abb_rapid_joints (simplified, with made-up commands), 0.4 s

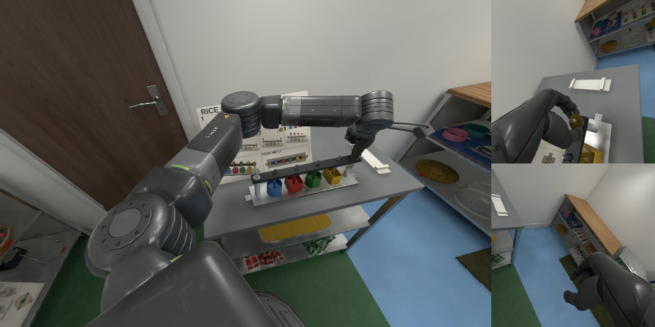R joints 140 71 -104 103 -89 82 -148, 474 -371 323, 0 0 -100, 100 0 0, 12, tips 14 28 125, 15 66 126, 6 43 74, -10 41 66, -22 39 60. L joints 98 32 -90 84 57 -77 70, 634 162 126, 0 1 -100, -97 -24 0, 22, tips 16 -28 124, 24 -64 126, 6 -65 125, -10 -41 58, -22 -41 52. Torso joints 230. Base. Head 50 41. Camera 97 63 520, 42 58 -70, 76 -64 -8
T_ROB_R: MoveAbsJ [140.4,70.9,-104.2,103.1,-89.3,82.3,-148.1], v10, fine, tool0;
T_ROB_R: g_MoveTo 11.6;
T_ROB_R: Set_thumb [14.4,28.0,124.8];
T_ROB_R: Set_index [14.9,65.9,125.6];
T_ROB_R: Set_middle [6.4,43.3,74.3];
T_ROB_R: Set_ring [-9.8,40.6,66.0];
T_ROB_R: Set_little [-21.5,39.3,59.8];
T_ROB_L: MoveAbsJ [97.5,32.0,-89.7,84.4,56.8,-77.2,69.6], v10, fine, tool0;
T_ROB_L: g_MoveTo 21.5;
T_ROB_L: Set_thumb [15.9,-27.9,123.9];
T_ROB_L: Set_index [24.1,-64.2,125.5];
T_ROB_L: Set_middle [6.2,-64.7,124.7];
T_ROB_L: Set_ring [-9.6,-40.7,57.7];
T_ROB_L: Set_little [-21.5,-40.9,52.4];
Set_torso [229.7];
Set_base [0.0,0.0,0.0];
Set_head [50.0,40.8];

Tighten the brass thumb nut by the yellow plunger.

T_ROB_R: MoveAbsJ [140.5,70.9,-104.1,103.0,-89.2,82.5,-148.1], v10, fine, tool0;
T_ROB_R: Set_thumb [14.5,27.9,124.8];
T_ROB_R: Set_index [14.8,65.7,125.6];
T_ROB_R: Set_middle [6.3,43.3,74.1];
T_ROB_R: Set_little [-21.0,39.1,59.1];
T_ROB_L: MoveAbsJ [95.3,38.4,-85.7,79.3,81.4,-57.5,12.3], v80, fine, tool0;
T_ROB_L: g_MoveTo 7.2;
T_ROB_L: Set_thumb [14.6,-33.6,122.8];
T_ROB_L: Set_index [22.9,-58.6,123.9];
T_ROB_L: Set_middle [6.3,-62.0,123.7];
T_ROB_L: Set_ring [-10.6,-41.8,56.4];
T_ROB_L: Set_little [-21.3,-41.1,51.7];
Set_torso [228.2];
Set_head [49.9,40.8];
